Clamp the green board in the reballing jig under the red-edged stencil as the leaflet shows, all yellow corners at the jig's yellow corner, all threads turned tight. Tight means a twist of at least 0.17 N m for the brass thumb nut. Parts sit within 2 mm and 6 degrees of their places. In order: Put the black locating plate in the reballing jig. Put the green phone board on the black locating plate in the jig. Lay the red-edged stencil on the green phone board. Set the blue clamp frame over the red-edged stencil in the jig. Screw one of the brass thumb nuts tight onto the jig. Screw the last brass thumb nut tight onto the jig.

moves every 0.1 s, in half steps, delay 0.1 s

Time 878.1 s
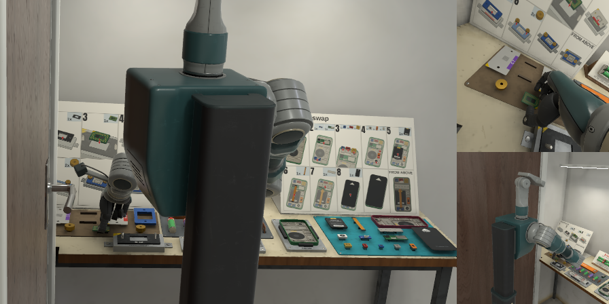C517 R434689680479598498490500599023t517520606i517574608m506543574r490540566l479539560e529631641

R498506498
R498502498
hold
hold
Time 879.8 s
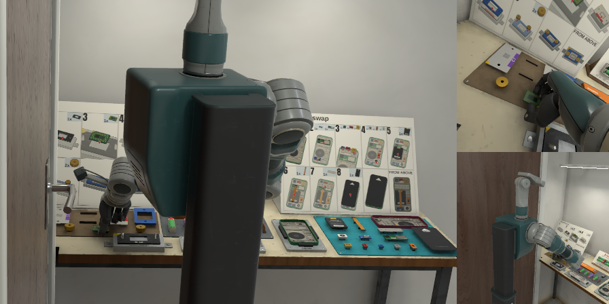C517 R434690680479598498490500599013t517527606i517565608m506543571r490540563l479539557e529632641

Rt500505498i501493498m500500497r500500497l500500498
Rt500506498i501492497m500500497r500500497l500500498
hold
R500494498m500500497r500501498l500501498
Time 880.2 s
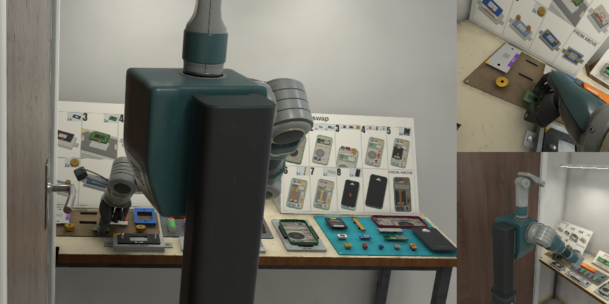C517 R434690680479598498490500599012t517527607i517565608m506543567r490540560l479539554e529632641

R500488498
R498474498m500500497r500501498l500501498e500488510
R500464496e504484514
R510460490500490500500
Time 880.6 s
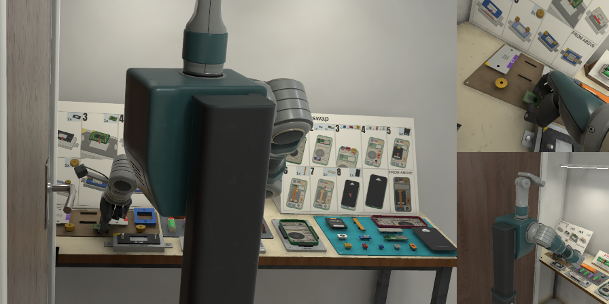C517 R434686680479598498490500599012t517527607i518564608m506543564r490541558l479540552e530629643

R522462486500476500500m500501499r499501499l500501499
R526472485500452500500
R522486486498428500500
R518494488498416500500i501494498m500501500r500502499e555446525
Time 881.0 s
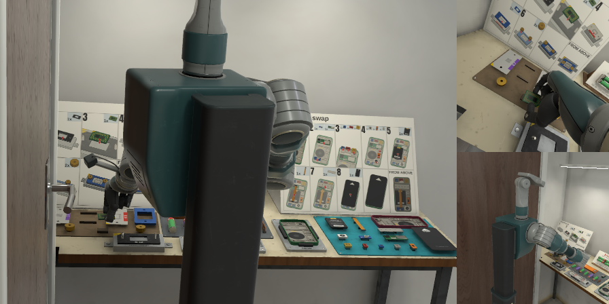C517 R439680677481598493464500593013t517527607i518564608m506544563r490541556l478541551e541624646

R518496490498414500500e543438527
R516496490498420502500e525442525
R514496490500430502500
R514496492500434502500
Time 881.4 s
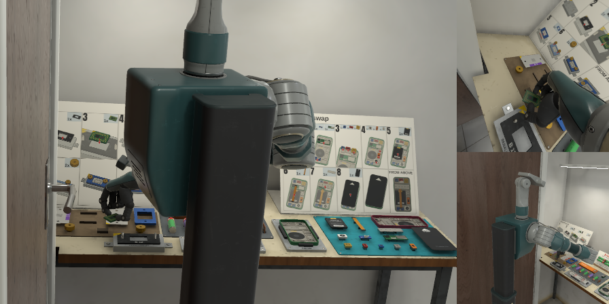C517 R443679675489598483418501557013t517527607i518564608m506545563r490543556l478542551e547612651

R512498492500434500500
R512498492498434500500
R512498488498426502500
R514500486498418502500
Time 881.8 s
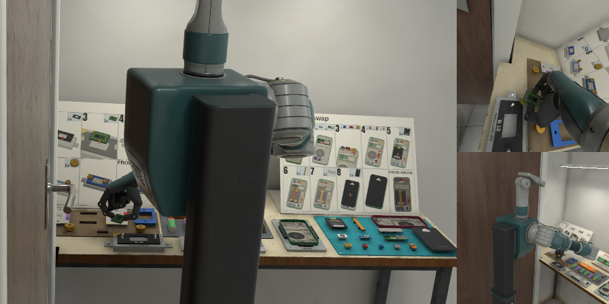C517 R446679674499598479401501511013t517527607i518564608m506545563r490543556l478542551e543612652

R516500484500414502500
R516500484500412500500
R518500484500412500500
R516500486500412500500e414488502
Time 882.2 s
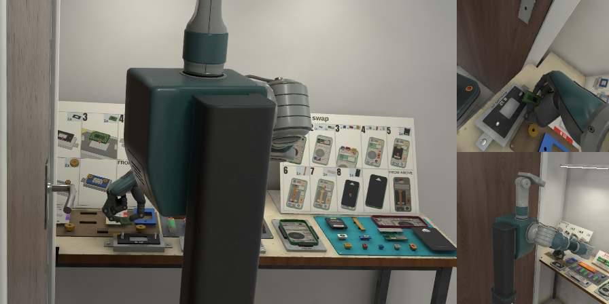C517 R450679671510598482414500450013t517527608i518564608m506545563r490543556l478542551e530613652

R518504486500414498500e410484500
R518504484502414498500e416486496
R520506484502412498500e422488490
R520506486502414498500e430488490
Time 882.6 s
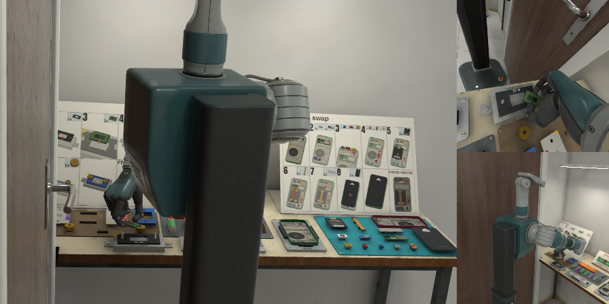C517 R454680668518598491461499408013t517527608i518564608m506545563r490543556l478542551e514610652

R516508486500426498500
R514508488500442498500
R512510492502462498500
R512512492502480498500
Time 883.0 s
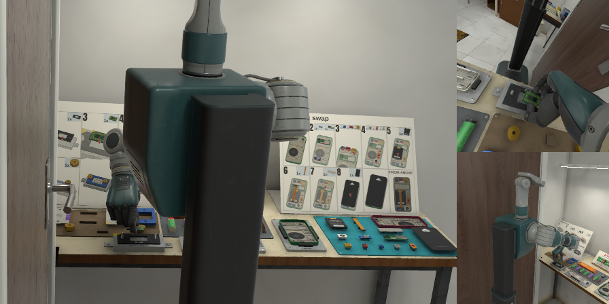C517 R458682666520598501510499400013t517527608i518564608m506545563r490543556l478542551e507610650

R508510494
R504506496500498498500
hold
R498500496t500506496i501494498
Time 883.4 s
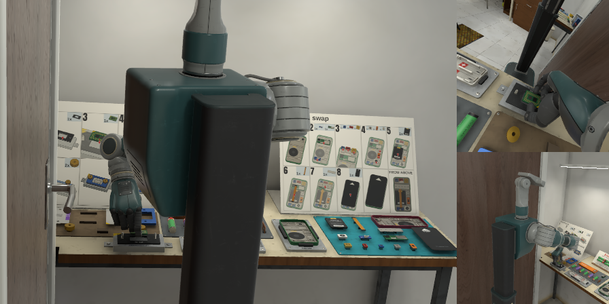C517 R459684665521598502515499401013t517527607i518564608m506545563r490543556l478542551e506610650

hold
hold
hold
hold
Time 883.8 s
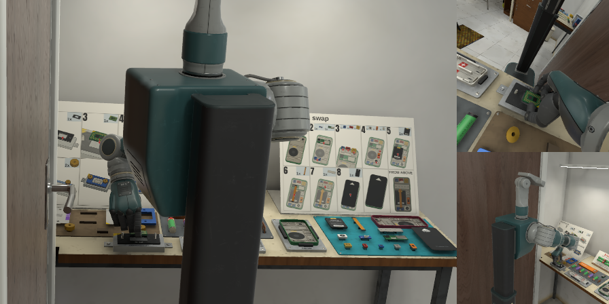C517 R459684665521598502515499401013t517527607i518565608m506545563r490543556l478542551e506610650

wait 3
R502502496512502500500
R502506494520504500500
R502510496516504502500
R500512498
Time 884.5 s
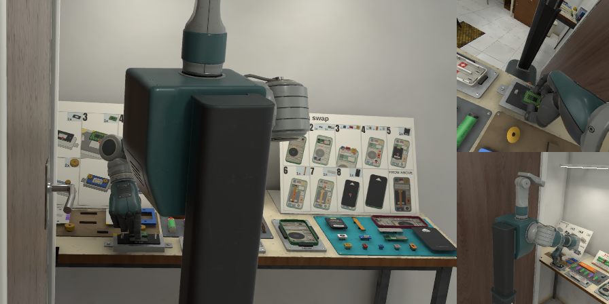C517 R459685665521597511514508401013t517527607i518565608m506545563r490543556l478542551e510610651

R500512498
R498510496
hold
hold
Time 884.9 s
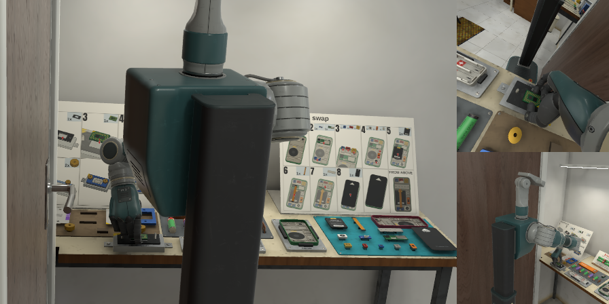C517 R459687665521597512513509401013t517527607i518564607m506545563r490543556l478542551e510611651

R500504498
hold
hold
R500504498500500498500t500503498i500497500
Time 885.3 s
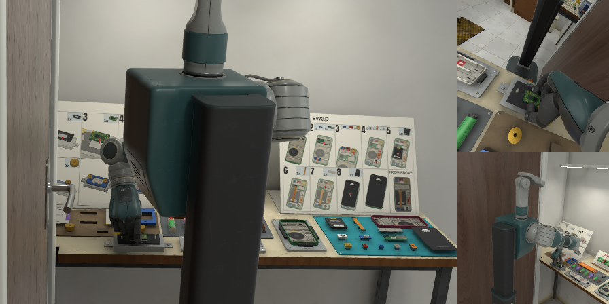C517 R459687665521597512513509401013t517527607i518564607m506545563r490543556l478542551e510611650

Rt500500499i500499500
Rt500499500i500501500
R500502496t500498500i500502500
R500498496t500497500i500503500
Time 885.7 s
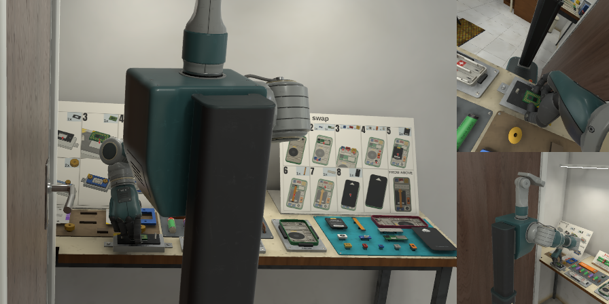C517 R459687665521597511513509401014t517526607i518565607m506545563r490543556l478542551e509611650

R500490496t499497500i499504501
R500476496t500497500i499506501m500499504r500498504l500499503
R500466498m500500506
R500464498m500500506r500498507l501498506
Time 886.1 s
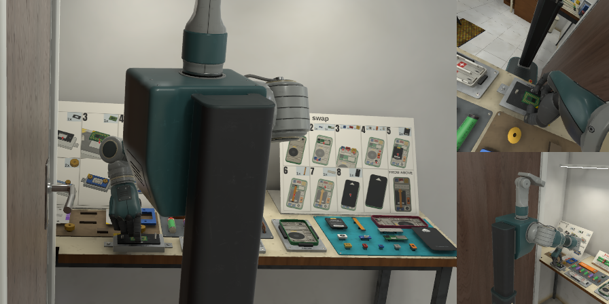C517 R459684665521597512513509401020t516523607i517570608m506544565r490542558l478541552e511610652

R498470498t500500499m500500506l500499504
R498482498m500499505r500500504l500500503
Rm500499504r500500502l500500502
Rr500500502
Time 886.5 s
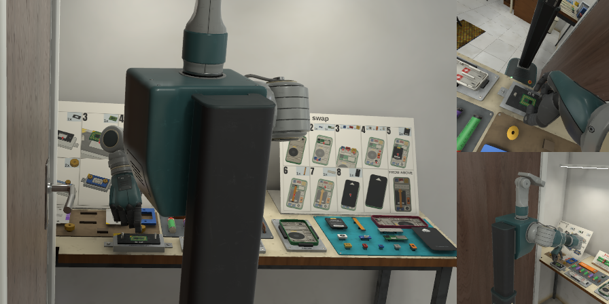C517 R459679665521597512513509401021t517522606i517572608m506544573r490541564l478540557e512608652

Rr500500502
Rl501500501
Rt501498504i499503506
Rt501489513i498514514
Rt500477518i498526516
